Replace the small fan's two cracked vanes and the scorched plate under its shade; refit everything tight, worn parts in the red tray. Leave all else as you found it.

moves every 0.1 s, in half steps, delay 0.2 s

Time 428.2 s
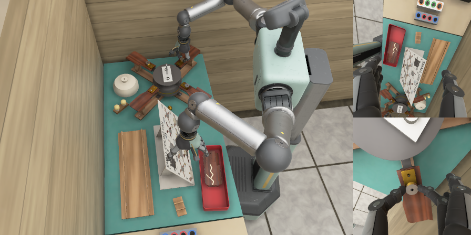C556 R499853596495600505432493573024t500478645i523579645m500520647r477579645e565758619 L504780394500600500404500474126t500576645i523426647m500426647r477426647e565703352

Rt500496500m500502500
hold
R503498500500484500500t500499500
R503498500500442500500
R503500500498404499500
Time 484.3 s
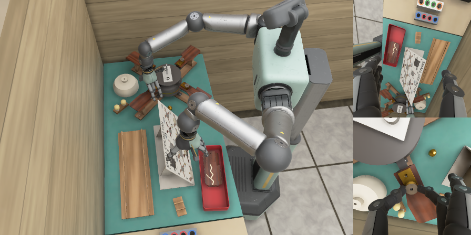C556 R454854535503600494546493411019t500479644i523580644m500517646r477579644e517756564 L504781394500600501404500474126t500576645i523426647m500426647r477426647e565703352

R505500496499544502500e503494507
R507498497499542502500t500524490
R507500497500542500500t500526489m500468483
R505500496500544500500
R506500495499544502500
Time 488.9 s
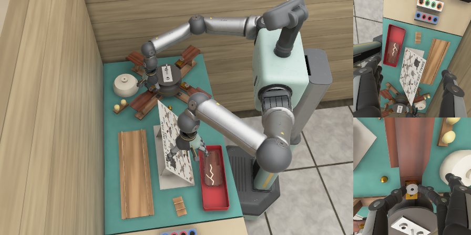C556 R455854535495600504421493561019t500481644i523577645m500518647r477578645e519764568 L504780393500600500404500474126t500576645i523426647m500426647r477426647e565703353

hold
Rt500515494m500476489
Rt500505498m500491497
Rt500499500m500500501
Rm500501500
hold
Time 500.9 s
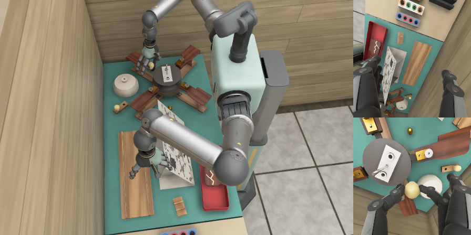C556 R458828561496600498421496438025t500478644i523580644m500520646r477578645e511738611 L468780376500600501407500463126t500576645i523426647m500426647r477426647e533703343

R557522534501528498500
R540532524500520500500
R521530512501512498500
R509520504
R503508500
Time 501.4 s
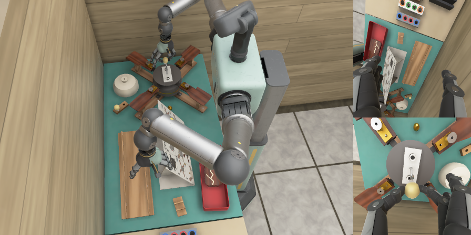C556 R476833573496600499405496469025t500478644i523578645m500520646r477578645e533748619 L468780377500600500407500463126t500576645i523426647m500426647r477426647e533703343

R503502500
hold
hold
hold
R501498498
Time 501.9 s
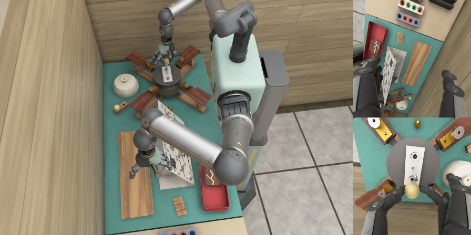C556 R476835573497600499405497470025t500478644i523578645m500520646r477578645e533748619 L468780376500600500407500463126t500576645i523426647m500426647r477426647e533703343

R500498497
R501498496499500502500
hold
hold
hold
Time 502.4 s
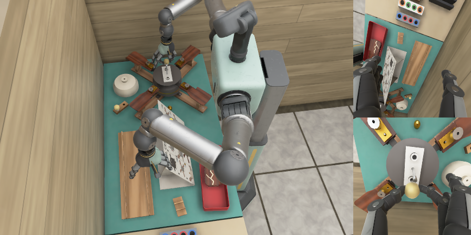C556 R476835573496600499405496470025t500478644i523578645m500520646r477578645e533748619 L468780376500600500407500463126t500576645i523426647m500426647r477426647e533703343

R498512506
R496524509
R498530506
R500528503
R503520500
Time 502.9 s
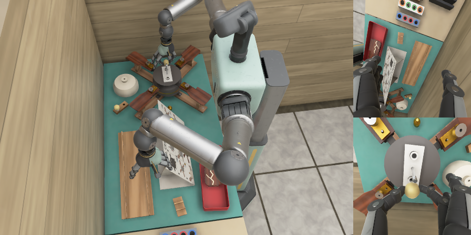C556 R475839574496600499405496470025t500478644i523578645m500520646r477578645e532748619 L468780377500600500407500463126t500576645i523426647m500426647r477426647e533703343

R503514500
hold
hold
hold
R503500500
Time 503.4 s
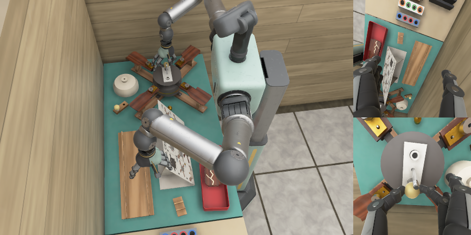C556 R475843574496600499405496470025t500478644i523578645m500520646r477578645e532749619 L468780377500600500407500463126t500576645i523426647m500426647r477426647e533703343

R503504500
R503506500
R503506500
R503506500
R502506501
R500504500
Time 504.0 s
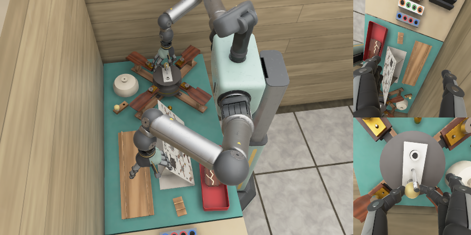C556 R475845574496600499405496470025t500478644i523578645m500520646r477578645e531749618 L468780377500600500407500463126t500576645i523426647m500426647r477426647e533703343

R501504498
hold
hold
hold
R503500500
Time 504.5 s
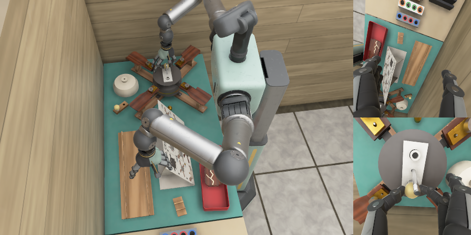C556 R475846574496600499405496470025t500478644i523578645m500520646r477578645e531749618 L468780377500600500407500463126t500576645i523426647m500426647r477426647e533703343

R503504500
R503508500
R503512500
R503516500
R503518500
R503522500t500524490i500499500m500463481
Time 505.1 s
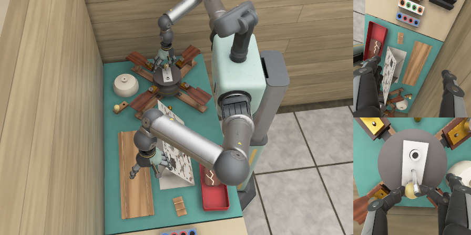C556 R475847574496600499405496470024t500478644i523578645m500521646r477578645e531749618 L469780376500600501407500463126t500576645i523426647m500426647r477426647e533703343

R503526500t500525489m500462480
R502528501m500461479
R503530500t500527488m500459478
R500500500t500529487m500458476
hold
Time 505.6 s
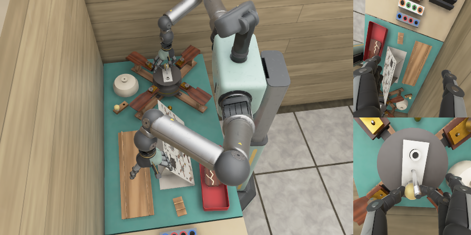C556 R475847574496600499405496470024t500478643i523577645m500520645r477578645e530749618 L469780376500600501407500463126t500576645i523426647m500426647r477426647e533703343

R500504500500500500500
hold
hold
L503500500
R501502498t500526489m500462480
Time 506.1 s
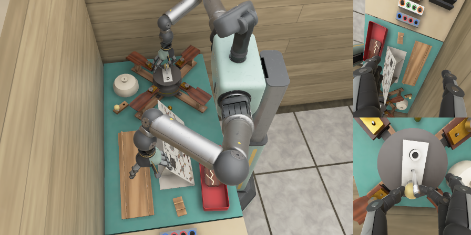C556 R475847574496600499405496470024t500478643i523577645m500520645r477578645e530749618 L468780376500600500407500463126t500576645i523426647m500426647r477426647e533703343

R501498498t500523491m500466483
Rt500521493m500469486
Rt500520493m500471487
Rt500519493m500473488
Rt500518494m500474489
hold
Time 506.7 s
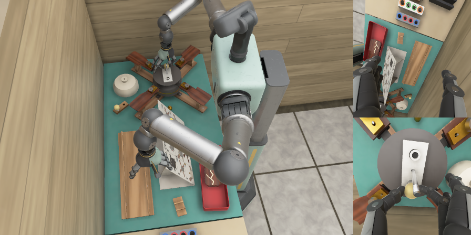C556 R475847574496600499405496470025t500477644i523577645m500520646r477578645e530749618 L468780377500600500407500463126t500576645i523426647m500426647r477426647e533703343

Rt500509498m500486496
Rt500501500m500499500
Rt500499500m500501500
hold
Rt500500499m500500499
Rt500499500i500502499m500501500r500502499
Rt500496500i500503499m500504500r500503499
Ri500503499m500504500
Rm500503500r500502499
Rt500499500i500510494m500502500r500510494
Ri500514492r500514492
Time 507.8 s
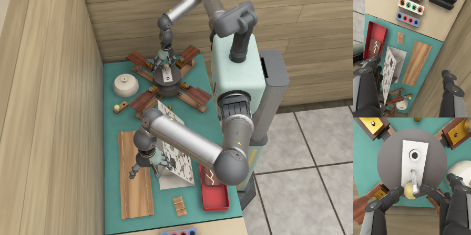C556 R475847574496600499405496470035t500472644i523580644m500525646r477580644e530749618 L468780376500600500407500463126t500576645i523426647m500426647r477426647e533703343

Ri500514492r500513492
Ri500510493m500501500r500511492
Ri500509493r500509493
Rr500507494
R503494500
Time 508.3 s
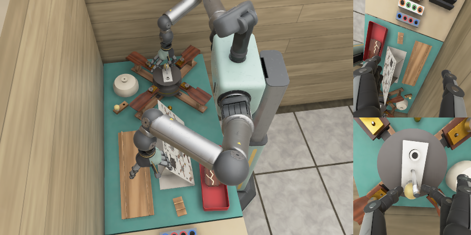C556 R475847574496600499405496470037t500472644i523596635m500527646r477595635e530749618 L468780376500600500407500463126t500576645i523426647m500426647r477426647e533703343

R503486500i500502498r500502498
R503472500t500499501
R501454498
R498448499
R492452497500496500500
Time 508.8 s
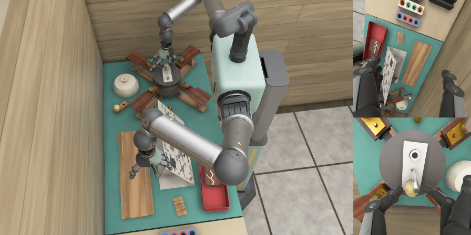C556 R475844574496600499405496470038t500471644i523602630m500527646r477602629e531749618 L468780377500600500407500463126t500576645i523426647m500426647r477426647e533703343

R479468492501490498500t500499500m500502501
R462482485501482498500
R439494476500472500500
R419498466500460500500m500501500e409468472
R409502459500454500500e396466457
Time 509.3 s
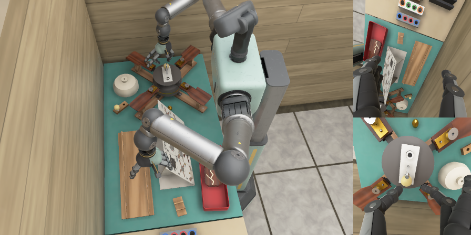C556 R471834572497600499407496463040t500470645i523603629m500528647r477602629e527746618 L468780377500600500407500463126t500576645i523426647m500426647r477426647e533703343

R402506452500452500500
R405518447500452500500
R406528442500450500500
R409542442500450500500
R408556436499450502500e403512413
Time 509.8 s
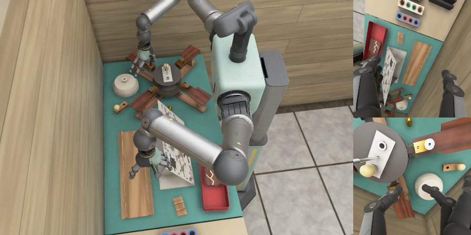C556 R445836560498600498430497428042t500470645i523603629m500529647r477602629e501739606 L468780376500600500407500463126t500576645i523426647m500426647r477426647e533703343

R412564434500450503500
R414568431500450503500
R418568429500452500500
R422566427500452500500
R430556430500456503500
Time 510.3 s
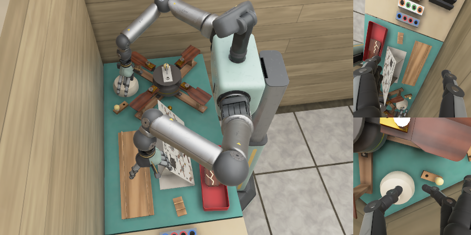C556 R418854540500600497475497403042t500470645i523603629m500529647r477602629e471747575 L468780376500600500407500463126t500576645i523426647m500426647r477426647e533703343

R441546438500462503500
R458532455500472503500
R474520471499482502500
R488510486499490502500
hold
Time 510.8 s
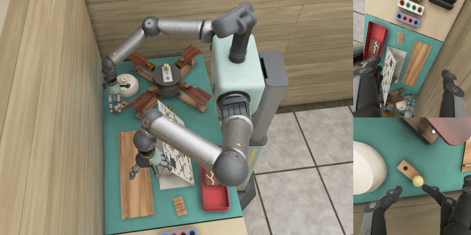C556 R403867524501600497508497400042t500470645i523603629m500529647r477602629e463755553 L468781376500600500407500463126t500576645i523426647m500426647r477426647e534703342

hold
hold
hold
hold
hold
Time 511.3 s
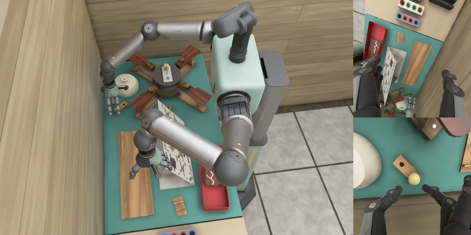C556 R401868522500600496513496401042t500470645i523603629m500529647r477602629e462757549 L468781376500600501407500463126t500576645i523426647m500426647r477426647e534703342

R504498505
hold
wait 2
R506512495
R511526488
R511532488
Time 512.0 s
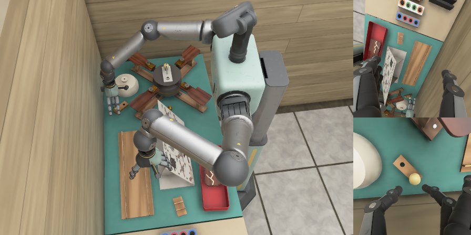C556 R401868523500600496512496401042t500470645i523603629m500529647r477602629e462758549 L468781376500600500407500463126t500576645i523426647m500426647r477426647e533703342

R505530494
R504528498
R503526502t500502500m500498500
R503520502t500506500m500494500
R503514502t500509500m500491500
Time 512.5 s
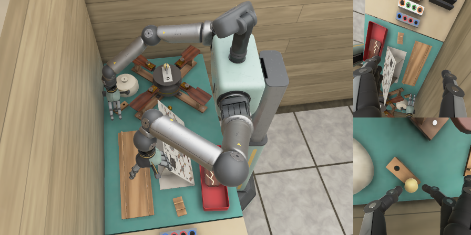C556 R403876520501600496512496401042t500470645i523603629m500529647r477602629e462763546 L468781376500600501407500463126t500576645i523426647m500426647r477426647e533703342

R502506501t500506500m500494500
Rt500506500m500494500
Rt500506498i500499501m500491497
Rt500517494i500495504m500474489r500498502
Rt500526488i500494505m500461479r500495504
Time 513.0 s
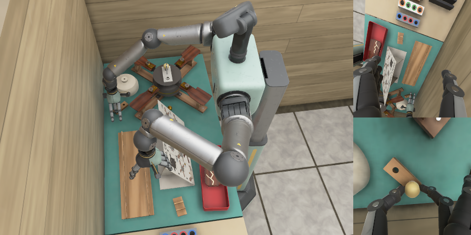C556 R403880520500600496512496401028t500477645i523602629m500522647r477602629e463766544 L468781376500600501407500463126t500576645i523426647m500426647r477426647e533703342

Rt500525489i500494505m500463481r500494505
Rt500519492i500494505m500471487r500494505
R503494502t500512496i500494505m500480493r500494505
R503492502t500509497i500493505m500484494r500493505
R503490502i500493504m500483494r500493504
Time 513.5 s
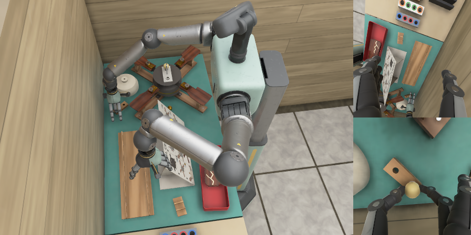C556 R403879520500600496512496401026t500478645i523594636m500521646r477595635e463765544 L468781376500600501407500463126t500576645i523426647m500426647r477426647e533703342

R503488502i500493504r500493504
R503486502t500511497i500493504r500493504
R503484502t500511496i500493504m500482493r500493504
R503484502i500494503r500493504
R504484501r500494503
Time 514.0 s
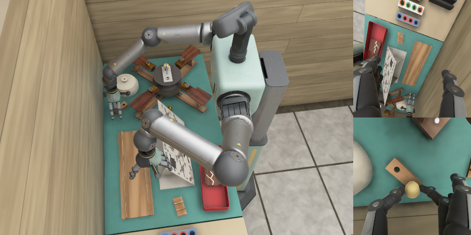C556 R403877520500600496512496401026t500477645i523583643m500521646r477584642e463763546 L468781376500600501407500463126t500576645i523426647m500426647r477426647e534703342

R504490501
Rt500512496i500497501r500497501
Rm500482493
R502498501
hold
hold
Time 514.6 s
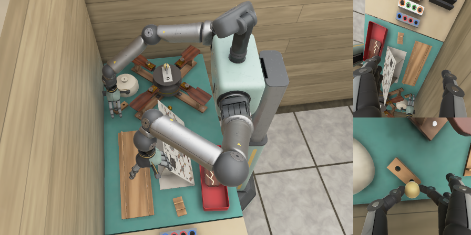C556 R403875520500600496512496401026t500477645i523578645m500521646r477578645e462762547 L468781376500600501407500463126t500576645i523426647m500426647r477426647e533703342

hold
Re499502487 L503494502e493492503
R503500502 L503486502e493484503
Re501500481 L503478502e495478504
Re502500477 L503472502e495472504
Re503498472 L503466502e495464504
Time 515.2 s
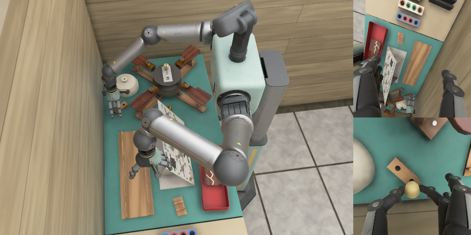C556 R403875520501600496512496401026t500477645i523577645m500521646r477577645e463761545 L468779376500600500407500463126t500576645i523426647m500426647r477426647e534701342

Re504498471 L503462502e493460503
Re506500467 L503460502e493460503
R502498501e507502466 L503460502e493460503
R502498501e508502464 L503462502e495460504
Re508504464 L503464502e495462504
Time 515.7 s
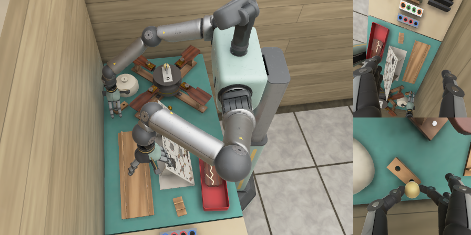C556 R403875520501600496512496401026t500477645i523577645m500521646r477577645e464760539 L468769376500600501407500463126t500576645i523426647m500426647r477426647e533691342

R502496501e509504467 L503468502e495468504
Re510506473 L503474502e493474503
R504496501 L502482504e493482503
hold
hold
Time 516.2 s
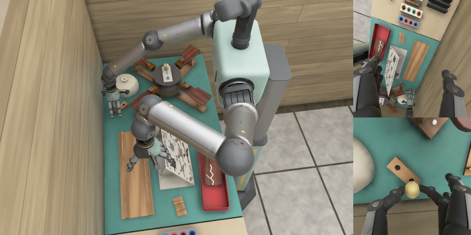C556 R403875520501600496512496401026t500477645i523577645m500521646r477577645e466759534 L468762376500600500407500463126t500576645i523426647m500426647r477426647e534685342

hold
L503496502
hold
hold
R505490504
R505480504
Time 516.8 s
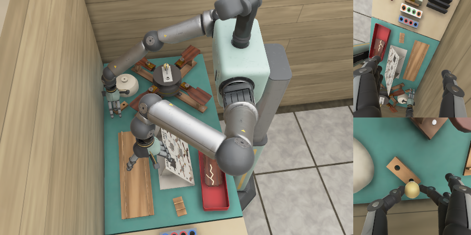C556 R403875520501600496512496401026t500477645i523577645m500521646r477577645e466759533 L468761376500600501407500463126t500576645i523426647m500426647r477426647e533684342

R505462504e494478523
R509446504500498500500e491464540
R526430511501490498500e495448573
R545414520501480498500e502436600
R565408532498468499500t500513496m500480493e515438619
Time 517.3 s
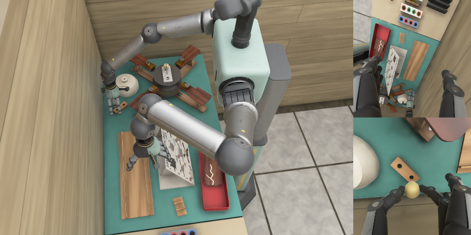C556 R404864521500600497515497401026t500477645i523577645m500521646r477577645e464750545 L468761376500600501407500463126t500576645i523426647m500426647r477426647e533684342

R586408542498458499500t500516494i500501500m500476490e528434621
R601418548500450497500t500520492m500471487e541436611
R610422552500444497500t500522491m500467484
R615440553500440497500t500524489m500464481
R619458554501438496500t500526489i500499500m500462480
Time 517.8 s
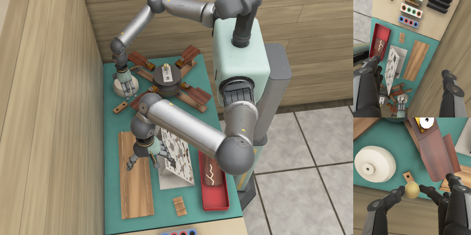C556 R426840532501600497553497415025t500478644i523578645m500521646r477577645e473732578 L468761376500600501407500463126t500576645i523426647m500426647r477426647e533683342

R618478555501440496500t500525489
R616492554500440497500
R618500555500440497500
R616500554500440497500e576494559 Le498498503
R604500548500446497500
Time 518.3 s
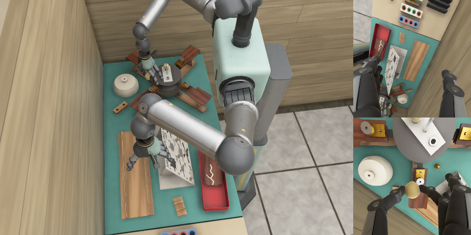C556 R457834547502600499590497457025t500478644i523577645m500521646r477577645e493727601 L468761376500600501407500463126t500576645i523426647m500426647r477426647e533683342

R588500539500454497500
R563500528501468498500
R540498516501480498500
R520498507501488498500t500521491m500467484r500499501
Rt500515495i500498501m500476490r500498501
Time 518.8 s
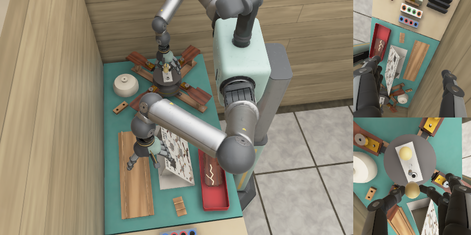C556 R477834556503600500600497492025t500478644i523577645m500521646r477577645e508727611 L469761377500600500407500463126t500576645i523426647m500426647r477426647e533683342

R503500500t500510497m500482494
Rt500511497i500499500r500499500
Rr500501500
Ri500501499
hold
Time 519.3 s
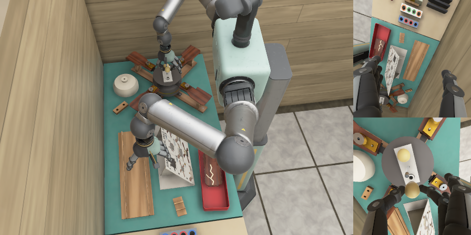C556 R478834557504600500600496495026t500477645i523576646m500521646r477576646e510727611 L468761376500600500407500463126t500576645i523426647m500426647r477426647e533683342

hold
hold
R501512498
R500528497499500502500e496518499
R500534500e495524496
R502532501
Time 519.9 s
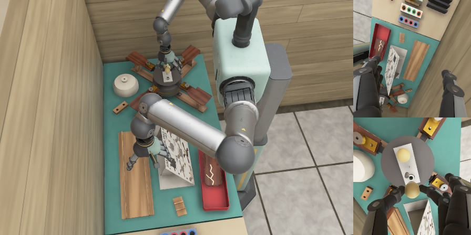C556 R478837557503600500600497495026t500477645i523577645m500521646r477577646e509729611 L468761376500600500407500463126t500576645i523426647m500426647r477426647e533683343

R503526500
R503516500
R503508500
hold
hold
